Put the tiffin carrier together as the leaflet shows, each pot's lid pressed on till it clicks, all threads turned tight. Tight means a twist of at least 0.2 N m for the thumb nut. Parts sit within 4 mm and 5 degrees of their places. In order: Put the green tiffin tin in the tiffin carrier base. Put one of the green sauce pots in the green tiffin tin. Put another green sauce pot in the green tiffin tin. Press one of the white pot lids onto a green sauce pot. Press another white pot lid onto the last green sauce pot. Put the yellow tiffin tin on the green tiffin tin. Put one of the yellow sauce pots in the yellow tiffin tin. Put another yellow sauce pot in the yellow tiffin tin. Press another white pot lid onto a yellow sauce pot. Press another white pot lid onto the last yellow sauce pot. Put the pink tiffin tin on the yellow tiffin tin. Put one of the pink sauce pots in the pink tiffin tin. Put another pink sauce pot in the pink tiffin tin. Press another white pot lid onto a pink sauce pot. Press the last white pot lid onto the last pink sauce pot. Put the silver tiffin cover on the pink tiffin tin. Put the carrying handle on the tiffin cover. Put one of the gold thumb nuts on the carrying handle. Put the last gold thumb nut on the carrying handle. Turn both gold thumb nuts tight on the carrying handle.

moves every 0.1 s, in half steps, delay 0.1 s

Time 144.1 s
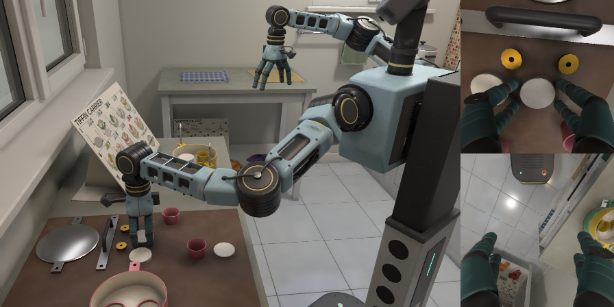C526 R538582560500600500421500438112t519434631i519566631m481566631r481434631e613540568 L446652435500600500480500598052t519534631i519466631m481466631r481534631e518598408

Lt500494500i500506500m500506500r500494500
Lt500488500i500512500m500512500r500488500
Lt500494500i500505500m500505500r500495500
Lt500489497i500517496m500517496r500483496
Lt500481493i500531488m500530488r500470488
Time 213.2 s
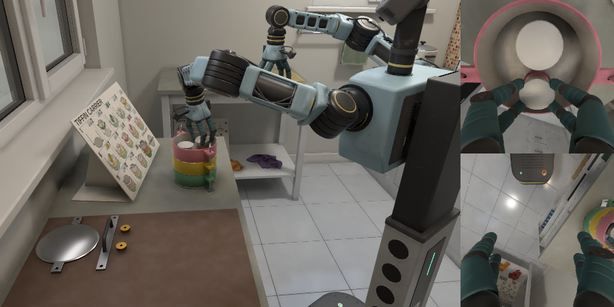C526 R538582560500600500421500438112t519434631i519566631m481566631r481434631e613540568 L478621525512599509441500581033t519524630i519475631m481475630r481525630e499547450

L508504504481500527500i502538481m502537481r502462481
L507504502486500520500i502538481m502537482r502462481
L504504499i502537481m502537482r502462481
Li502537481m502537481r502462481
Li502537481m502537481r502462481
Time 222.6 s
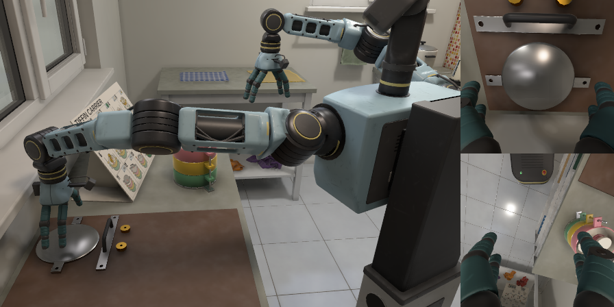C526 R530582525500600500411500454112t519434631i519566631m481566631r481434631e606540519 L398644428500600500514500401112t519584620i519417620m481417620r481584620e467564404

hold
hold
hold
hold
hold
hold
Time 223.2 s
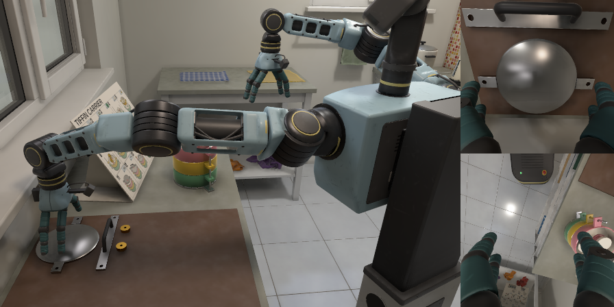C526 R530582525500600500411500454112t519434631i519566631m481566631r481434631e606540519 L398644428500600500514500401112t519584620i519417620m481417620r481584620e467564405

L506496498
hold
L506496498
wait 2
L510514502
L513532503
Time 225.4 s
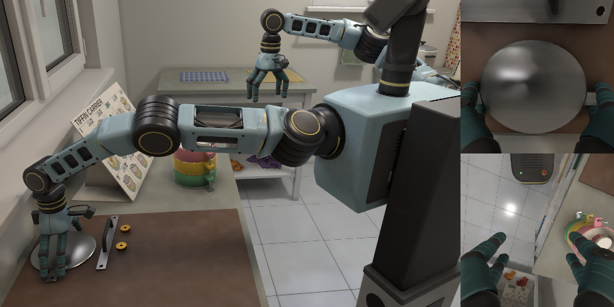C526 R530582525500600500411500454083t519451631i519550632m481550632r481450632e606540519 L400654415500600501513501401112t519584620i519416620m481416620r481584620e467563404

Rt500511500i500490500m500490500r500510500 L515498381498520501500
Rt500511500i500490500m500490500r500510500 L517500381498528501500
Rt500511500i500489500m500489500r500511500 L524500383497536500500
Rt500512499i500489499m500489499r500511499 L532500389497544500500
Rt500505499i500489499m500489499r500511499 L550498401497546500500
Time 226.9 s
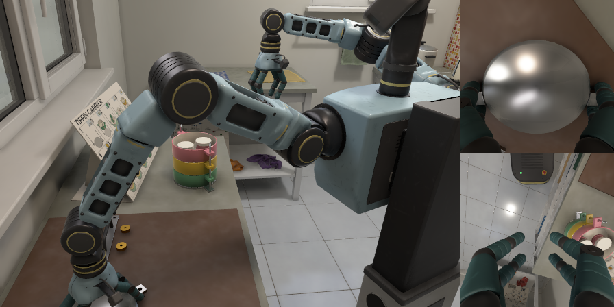C526 R530582524500600500411500454035t519474631i519526631m481526631r481474631e606540519 L441655375499600500428499431112t519584620i519417620m481416620r481582621e484536385

L569498588500548497500
L564498592502548499500
L564498592502548499500
L564500592502548499500
L563500593502548499500
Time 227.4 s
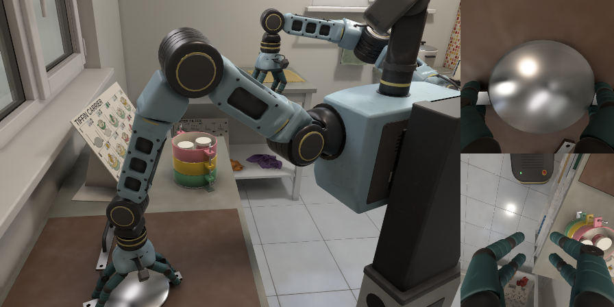C526 R530582525500600500411500454035t519474631i519526631m481526631r481474631e606540519 L455655395500600500408499461112t519584620i519417620m481416620r481584620e485529394

L562498592502548499500
L562498592502546499500t500499500
L559498592502546499500
L554500593502548499500
L546498595502548499500
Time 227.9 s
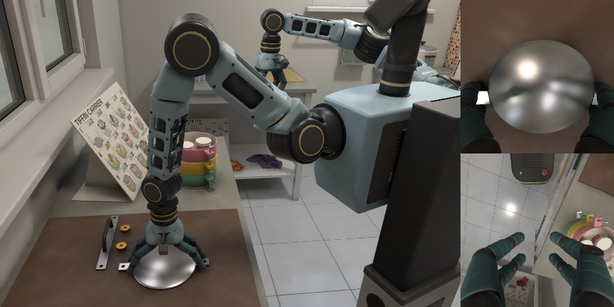C526 R530582525500600500411500454035t519474631i519526631m481526631r481474631e606540519 L468654417500600499400500499112t519583620i519417620m481416620r481584620e484525410

L538500598502548499500e504498570
L534500602502548499500e503502550
L535500607503548500500e497506531
L537498610503548500500e494510521
L545498609503546500500t500501499e490514519
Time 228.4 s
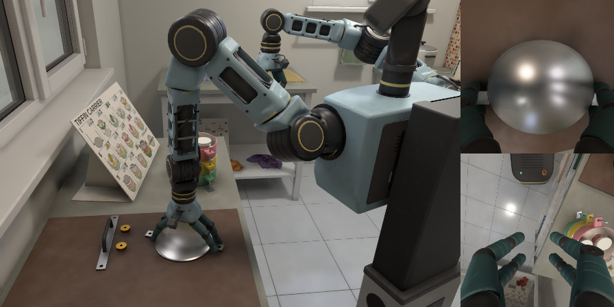C526 R530582525500600500411500454035t519474631i519526631m481526631r481474631e606540519 L476655439500600499406500535112t519583620i519417620m481416620r481584620e485525423

L555498605503544500500e484520516
L565498602503540500500e476528509
L574498594503534500500t499502499e470538504
L581498586502526499500e464546504
L584498565502518499500e466550503
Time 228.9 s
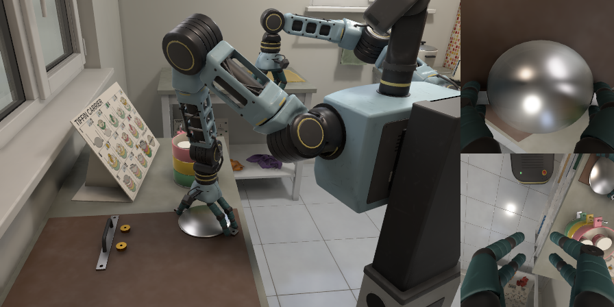C526 R530582525500600500411500454035t519474631i519526631m481526631r481474631e606540519 L489655459500600500418500557112t518584620i519417620m481416620r481584620e481530426

L584498547e470548507
L571500534503504500500e475544508
L554500527t501499500e478540508
L531500518e485528504
hold
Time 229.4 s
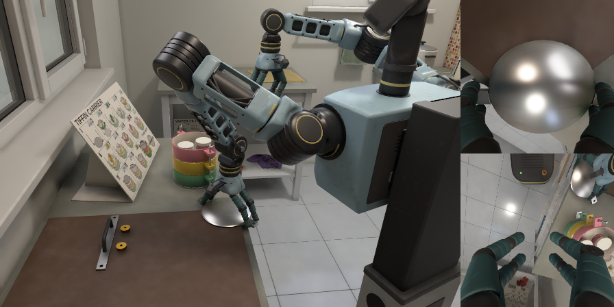C526 R530582525500600500411500454035t519474631i519526631m481526631r481474631e606540519 L503654467499600500420499561112t519583620i519417620m481416620r481584620e476539428

hold
hold
Lt499502499
hold
R506498500 L500500500
R507498499
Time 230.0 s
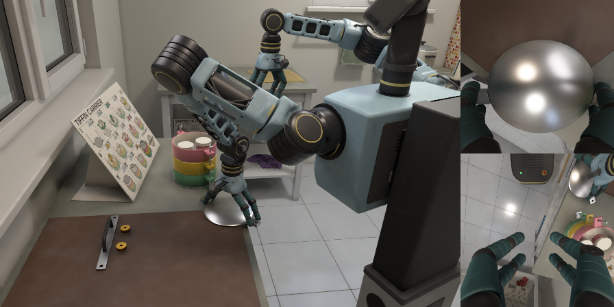C526 R530582525500600500411500454035t519474631i519526631m481526631r481474631e606540519 L503655467500600501420500561112t518584620i519417620m481416620r481584620e476539428

L500500500t500501500
Lt501500500
Lt500499500
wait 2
R514514517500512500500 L503480497e495502478
R524530535500528500500 L503458497t500499500i500506504m500506504r500494504e491502452
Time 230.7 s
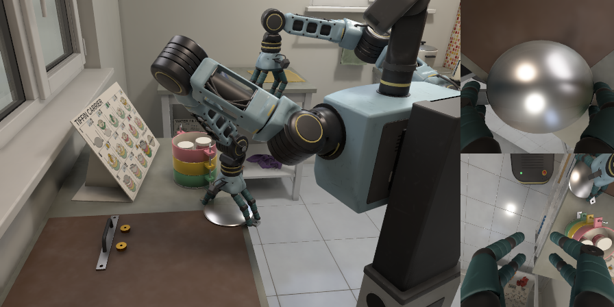C526 R531582525500600500411500455035t519474631i519526631m481526631r481474631e606540520 L503654467500600501420500561112t518582621i519417620m481416620r481584620e475540427

R537546553500550500500 L503430500i500512508m500512508r500488508e496490433
R542554562500568500500 L503410500i500512508m500512508r500488508e506478427
R544558568501580502500 L503396500i500513508m500513508r500487508e513472426
R544558570501584502500 L504388499497500500500i500513505m500513505r500487505e517474423
R544558568501586502500 L503384497i500513503m500513503r500487503e518480428
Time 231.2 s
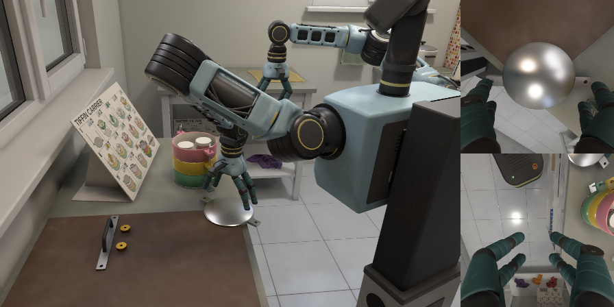C526 R539594538500600500400500502035t519474631i519526631m481526631r481474631e614543526 L503636467500600501420499560112t518580622i519433630m481432630r481568630e476535411

R543558566500582500500 L503386497i500511501m500511501r500489501e517486436
R537552560500566500500 L503394497i500512500m500512500r500487500
R533542551500544500500 L503410497i500511500m500511500r500488500
R521526532500524500500 L503442497i500511500m500511500r500488500
R512512514 L502470499i500511500m500511500r500488500
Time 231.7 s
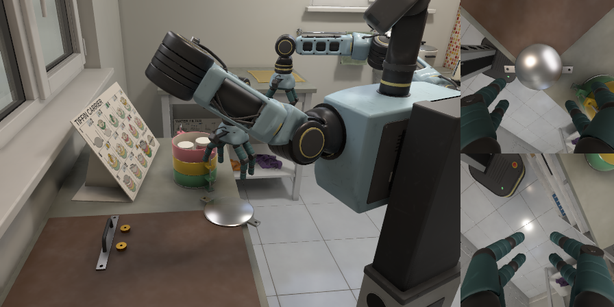C526 R546604551500600499411500545035t519474631i519526631m481526631r481474631e620547530 L503615467500600500420500561112t518580622i519450631m481450631r481549631e479533399

Li500511500m500511500r500488500
Li500511500m500511500r500488500
Li500511500m500511500r500488500
R504498499 Li500511500m500512500r500488500
Li500511500m500511500r500495500
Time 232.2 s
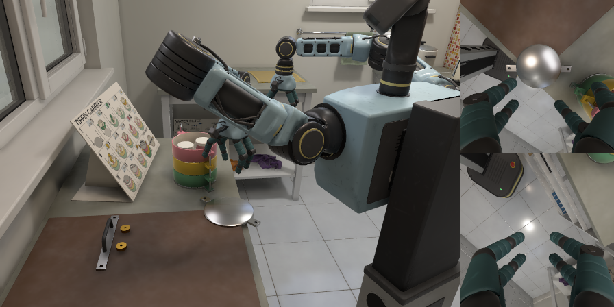C526 R546605551500600500411500546035t519474631i519526631m481526631r481474631e620548530 L503614467500600500420500561098t518580622i519466631m481466631r481532631e480533399

Li500505500m500505500r500495500
Lt500500501r500498500
Lt500488506i500517495m500517495r500480495
Lt500494505i500503500m500502500r500498500
Lt500490506i500499500
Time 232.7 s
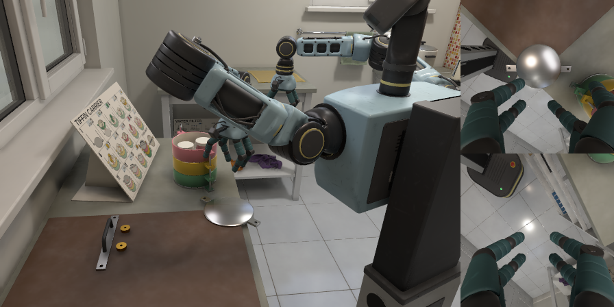C526 R546605551500600500411500546035t519474631i519526631m481526631r481474631e620548530 L503614467500600500420500561077t518573626i519480630m481480630r481519630e480533399

Lt500492505
Lt500489504 B500498504
Lt500490502m500499500 B501495510
Lt500487501 B502492518
Lt500488500 B503489526
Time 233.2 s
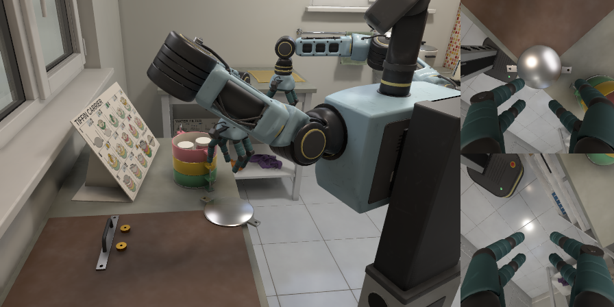C526 R543605551500600500410500543035t519474631i519526631m481526631r481474631e619548532 L503614465500600500418500558065t518556631i519474631m481474631r481526631e482533397

Lt500489500 B504485533
Lt500489500 B505482540
Lt500489500 B505479547
Lt500489500 B506477554
Lt500489500 B507474560
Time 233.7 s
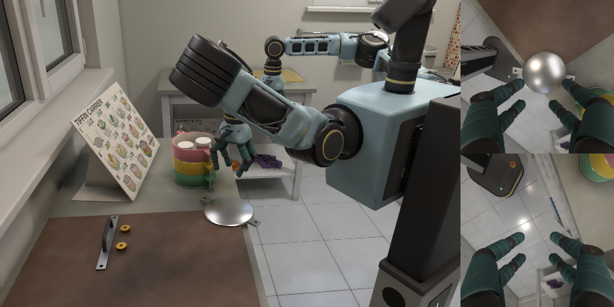C526 R533605549500600500404500529035t519474631i519526631m481526631r481474631e610548541 L505614458500600500411500545050t518540631i519474631m481474631r481526631e495533387

Lt500489500 B508472565
Lt500496499i500505499m500505499r500495499 B509469570
Lt500487497i500521494m500521493r500479493 B510467574
Lt500495500i500499500m500499500r500501500 B510465578
Lt500493499i500504499m500504499r500495499 B511464582
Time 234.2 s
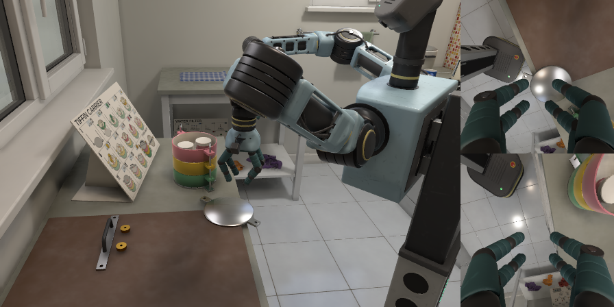C526 R515605541500600500400500504035t519474631i519526631m481526631r481474631e591548553 L511614447500600500402500521024t518524630i519485628m481485628r481515629e519533375

Lt500502502i500489503m500489503r500511503 B511463585
Lt500502501 B512463587
Lr500507501 B512462587
B512462588
B511462588
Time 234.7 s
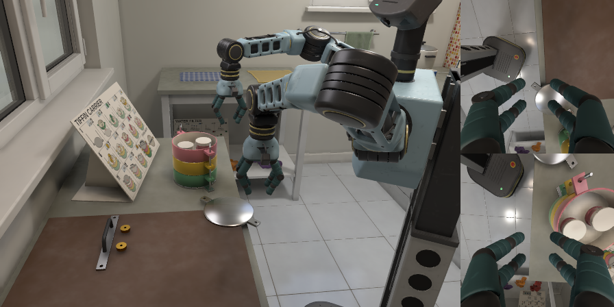C526 R497605526500600500404500473035t519474631i519526631m481526631r481474631e565548561 L522614435500600500400500490035t518526631i519475631m481475631r481525631e551533369

B511462587
B511462586
B511463584
B511465581
B511466577
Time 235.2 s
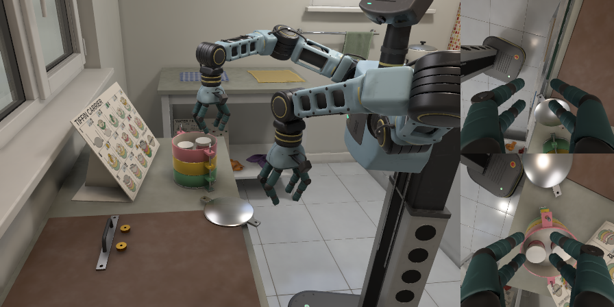C526 R484605507500600500416500445035t519474631i519526631m481526631r481474631e539548560 L536614427500600500408500461036t518526631i519474631m481474631r481526631e584533374

B510468573
B509470569
B508473564
B507475558
B506477552
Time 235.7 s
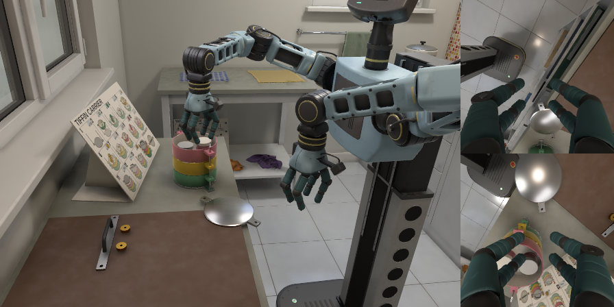C526 R478605488500600500433500426035t519474631i519526631m481526631r481474631e519548554 L548614424500600500421500438036t518526631i519474631m481474631r481526631e607533384

B505480545
B504483538
B503486531
B502489524
B502493516
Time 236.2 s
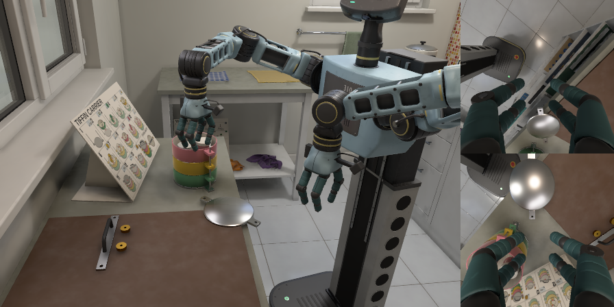C526 R478605479500600500443500418035t519474631i519526631m481526631r481474631e509548549 L555614424500600500429500429036t518526631i519474631m481474631r481526631e619533392

B501497508
hold
hold
hold
hold
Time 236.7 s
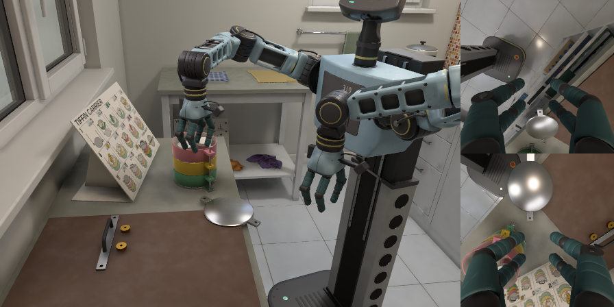C526 R478605478500600500443500418035t519474631i519526631m481526631r481474631e508548549 L555614424500600500430500429036t518526631i519474631m481474631r481526631e620533393

hold
hold
L502498499500502500500
L501496489503508503500
L502494477504516507500e528524490
L501492467506528510500e542538485
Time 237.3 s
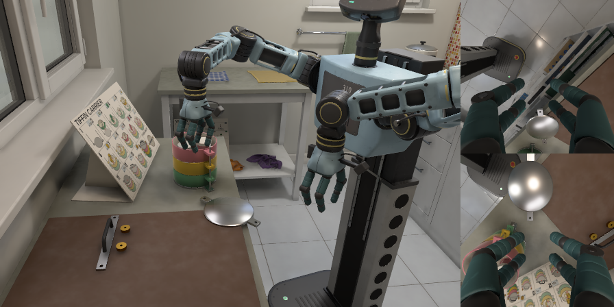C526 R477605478500600500443500418035t519474631i519526631m481526631r481474631e508548549 L555613422499600501427500432036t518526631i519474631m481474631r481526631e622535391

L503494461507540512500e550554482
L502500462510552515500
L500508469513568518500e546594474
L493516482512584521500e531612471
L483524501512600524500e508626469
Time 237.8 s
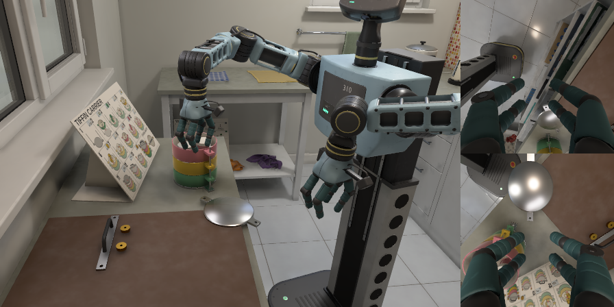C526 R478605478500600500443500418035t519474631i519526631m481526631r481474631e508548549 L554613415491599511408496460036t518526631i519474631m481474631r481526631e633552387

L471530524510616528500e479632468
Re499502496 L460532549507632530500e450632474
L451530570501646533500e421620478
L446524585493654535500e392596486
L445518590484658534500e373568495
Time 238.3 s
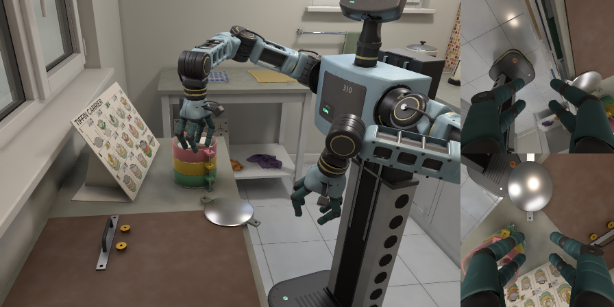C526 R478605478500600500443500418035t519474631i519526631m481526631r481474631e508548549 L546620425490595529422474557036t518526631i519474631m481474631r481526631e622578382

L448512591479658531500e365536501
L456508581472652526500e364510510
L464504569468640521500e375490516
L471500553466624516500e387472522
L478498539468606509500e407464520
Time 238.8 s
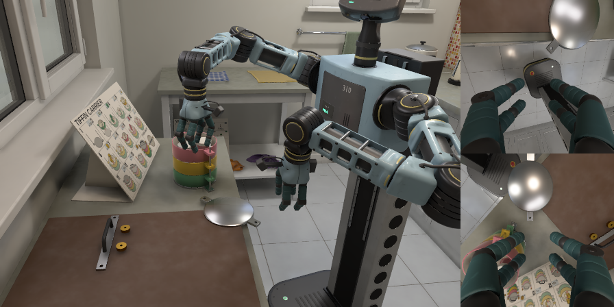C526 R477605478500600500443500418035t519474631i519526631m481526631r481474631e508548549 L536623441499599516521485597036t518526631i519474631m481474631r481526631e594581384

L484498524471584506500e429466521
L489498515479560502500e450476518
L494498508486534502500e469486513
L498498504493516501500e487490503
hold
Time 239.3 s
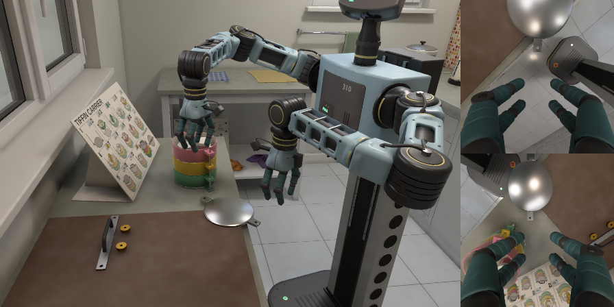C526 R477605478500600500443500418035t519474631i519526631m481526631r481474631e508547549 L534623444500600500560500580036t518526631i519474631m481474631r481526631e584576387

L501498502
hold
hold
R505510519 L496516508
R509526532500502500500 L486532514
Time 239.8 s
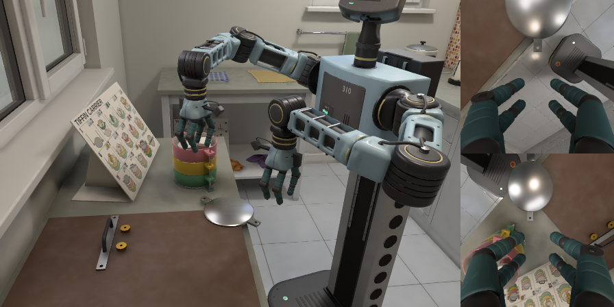C526 R478606479500600500443500418035t519474631i519526631m481526631r481474631e508548549 L533624444500600500561500579036t518526631i519474631m481474631r481526631e584575387

R509558532500506500500e489514530 L475556523
R504590520500508500500e488528513 L466570528
R502614509500506500500e486542499 L465578530
R501624502500504500500e487552490 L466578528501498502500
R503622500e489554491 L472564523
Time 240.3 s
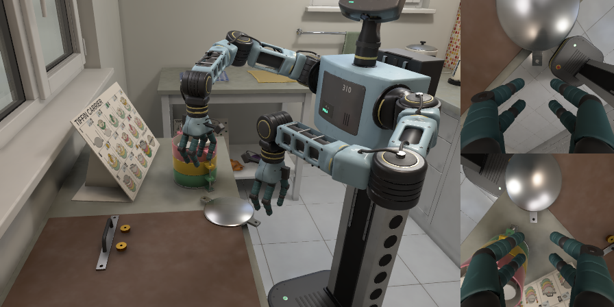C526 R478624482500600500440500420035t519474631i519526631m481526631r481474631e505554553 L527637449501600500560500580036t518526631i519474631m481474631r481526631e576581392

R504616502e491554486 L480550520
R503594503e494546487 L489528512
R503572503 L496514508
R503540500
R503518500
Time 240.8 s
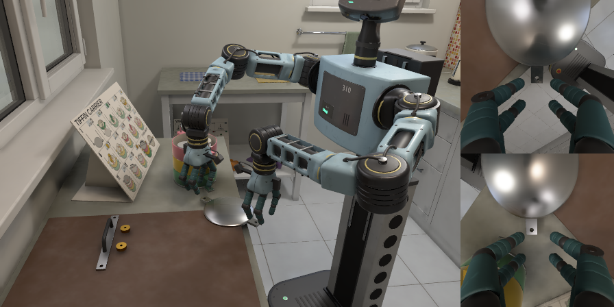C526 R478644482500600500440500420035t519474631i519526631m481526631r481474631e504563550 L524644452500600500560500580036t518526631i519474631m481474631r481526631e574584394

hold
hold
L501498502
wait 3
R503498500
hold
hold
L503522500500502500500
L503542497
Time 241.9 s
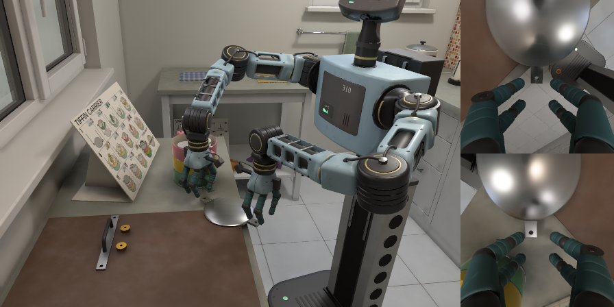C526 R479644482500600500440500420036t519474631i519526631m481526631r481474631e504563550 L524645452500600500560500580036t518526631i519474631m481474631r481526631e574584394

L504552499
L502542499
L501526502
hold
hold
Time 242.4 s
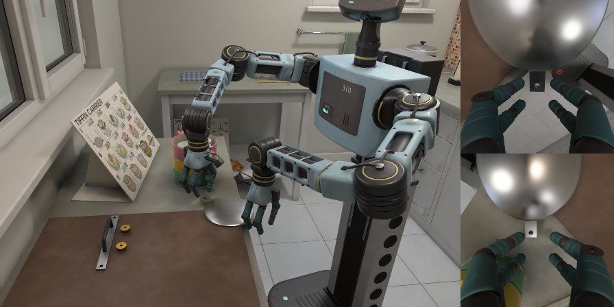C526 R479644482500600500440500420036t519474631i519526631m481526631r481474631e504563550 L524653451500600500561500579036t518526631i519474631m481474631r481526631e574588395

Lt500494500i500507500m500507500r500494500
Lt500496499i500505499m500505499r500496499
Lt500488496i500518494m500518494r500483495
Lt500495500i500505500m500505500r500496500
Li500499501m500503501r500498501
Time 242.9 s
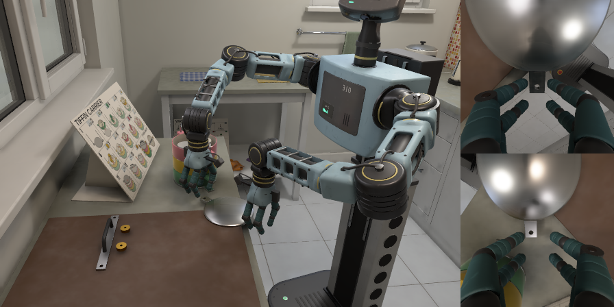C526 R479644482500600500440500420036t519474631i519526631m481526631r481474631e504563550 L524653451500600500561500579019t518518629i519484629m481485629r481516629e574588394

Lt500504501i500496501m500500502r500500502
Lr500498501
Lt500490497i500515495m500512495r500488496
Lt500478492i500530486m500526486r500475487
Lt500501501i500498501m500498501r500501501
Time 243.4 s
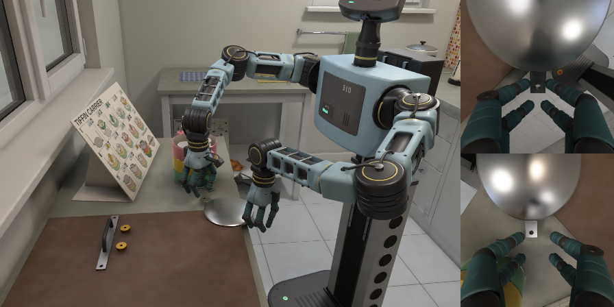C526 R479644482500600500440500420036t519474631i519526631m481526631r481474631e504563550 L524653451500600500561500580016t518517630i519484630m481495627r481507627e574588394

Lt500494498i500512496m500505499r500494498
Lt500485493i500525488m500517491r500482490
Lt500480491i500530484m500523486r500476486
Lt500483492i500527486m500519488r500481488
Lt500483493i500526487m500519489r500481489
Lt500484494i500525488m500518490r500483490
Lt500485494i500524488m500517491r500483491
Li500524489m500516491r500484491
Lt500486495i500523490r500485492
L500498497i500522490m500515492
L498498491t500487495m500514492
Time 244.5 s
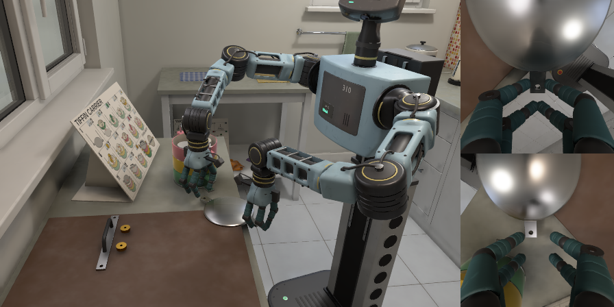C526 R479644482500600500440500420036t519474631i519526631m481526631r481474631e504563550 L524653451500600500561500579016t518517630i519484630m481495628r481506628e574588394

L497498487i500521491r500486493
L496500485
Lt500487495i500520491m500513493r500487493
hold
hold
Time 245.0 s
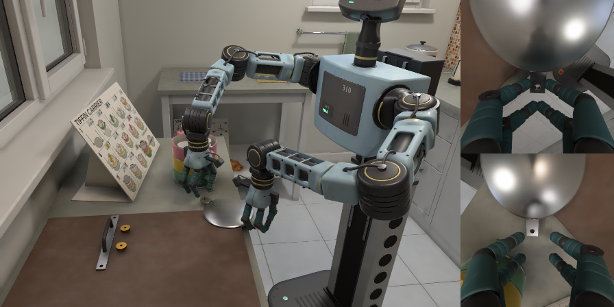C526 R479644482500600500440500420036t519474631i519526631m481526631r481474631e504563550 L523653449500600500561500579016t518517630i519484630m481495628r481506628e575587394

Lt500488496m500512494r500487494
hold
hold
L501498502500498500500
L501498502500494500500i500519492m500512494r500488494
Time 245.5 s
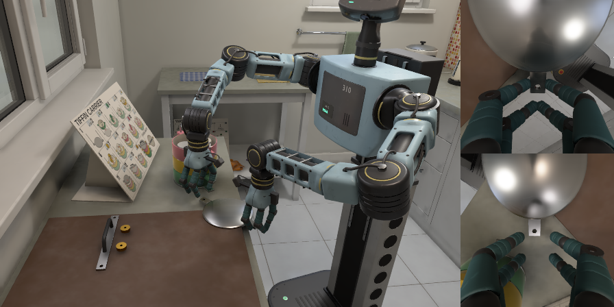C526 R479644482500600500440500420036t519474631i519526631m481526631r481474631e504563550 L523653449500600500561500580016t518517630i519484630m481495628r481506628e575587394

L501498502500492500500t500489496i500518492m500511494r500489494
L501500502500492500500
L501500502500494500500
Li500517493
hold
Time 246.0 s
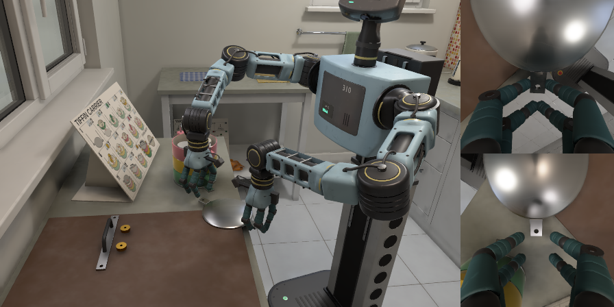C526 R479644482500600500440500420036t519474631i519526631m481526631r481474631e504563550 L523653449500600501557499582017t518517630i519484630m481495628r481506628e575588394

hold
R501522502500502500500
R501544502
R501554502
R501544502498502501500
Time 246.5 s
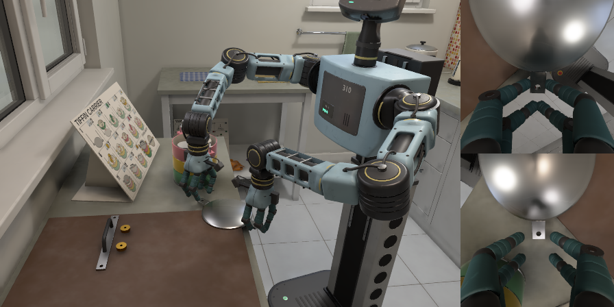C526 R478651482501600500439500421035t519474631i519526631m481526631r481474631e504567549 L523653449500600501557499582017t518517630i519484630m481495628r481506628e575588394

R504526502
R504512502
hold
Rt500506500i500494500m500494500r500506500
Rt500504499i500496499m500496499r500504499
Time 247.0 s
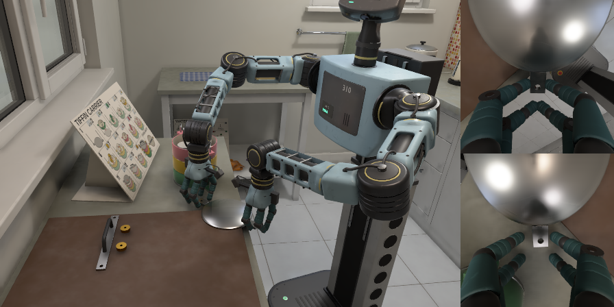C526 R479653482500600500438500421030t519477631i519524631m481524631r481476631e504569549 L523653449500600501557499582017t518517630i519484630m481495628r481506628e575588394

Rt500511497i500483495m500483495r500517495
Rt500504500i500495500m500495500r500505500
R501498502t500502501i500502501m500498501r500502501
Rt500496501m500500502r500500502
Rt500504499i500493498m500495499r500505499
Rt500515494i500476490m500479490r500521490
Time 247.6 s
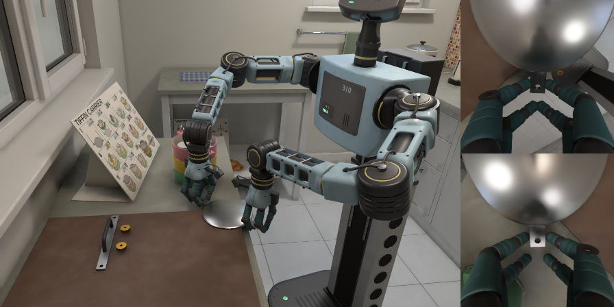C526 R479653482500600500438500421024t519480631i519521631m481516631r481484631e504569549 L523653449500600501557499582017t518517630i519484630m481495628r481506628e575588394

Rt500524488i500464480m500468480r500532480
Rt500524488i500464479m500471481r500529481 Li499518493
Rt500522489i500466480m500477486r500523486 Li499518493m500511495
Rt500521490m500478486r500522486 Li499518493
Ri500467481m500479487r500521487 Li499518493r500490495
Rt500520491i500468482m500480487r500520487 Li499517493
Ri500469483m500480488r500520488 Lt501490497i499517493m500510495
Rm500481488r500519488 Li499517493
R501496502t500519492i500470484m500481489r500519489 L503496500i499517493
R501482502m500482489r500518489 L503482500i499516493r500491495
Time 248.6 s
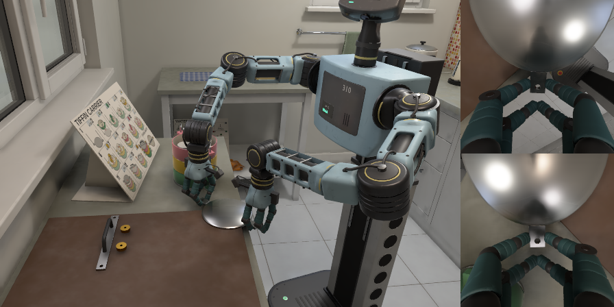C526 R479653482500600500439500421016t519484629i519516630m481505627r481495627e504569549 L523653449500600501557499582017t519517631i519484630m481495629r481506628e575588394

R501462502 L501464502i499516493m500509495
R501438502t500518492i500471485m500482490r500518490e501468504 L503440503t500491497i499515494r500492496
R503422500500498500500e502460506 L504422505500498500500i499515494m500508496
R501408502500496500500e504454507 L505408506500496500500i499515494
R500404500500494500500t500517493i500472486m500483490r500517490e505456506 L505404509500494500500i499515494
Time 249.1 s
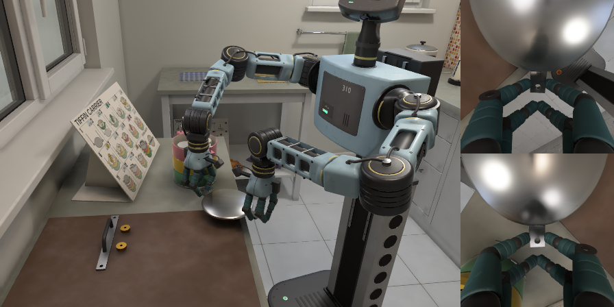C526 R478641482500600500439499421016t519484629i519516630m481505627r481495627e504562551 L523641449500600501556499583017t519517631i519484630m481495628r481506628e575583393

R500402503500494500500m500484490r500516490 L505402512499492498500i499515494r500491496
R498402504500492500500 L506402516499492498500i499515494m500509496
R501402510500492500500i500473486m500484491r500516491 L508402522499492498500i499515494
R501404517502492499500 L510404528500492500500i499515494
R503412526502494499500 L510412536500492500500i499515494
